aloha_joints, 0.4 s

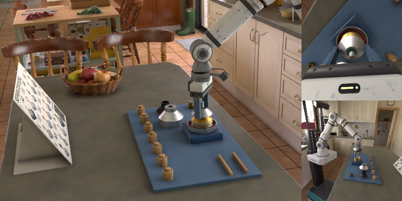R joints -11 26 106 0 48 28, 558 101 1007, 0 0 -100, 28 96 0, 74. Torso joints 537. Base. Camera 490 1556 1646, 16 -91 -38, -99 -15 -5
[-0.200, 0.450, 1.855, 0.000, 0.837, 0.484, 0.68, 0.537, 0.000, 0.000, 0.000]

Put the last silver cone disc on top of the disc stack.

[-0.202, 0.465, 1.860, 0.000, 0.817, 0.486, 0.59, 0.537, 0.000, 0.000, 0.000]
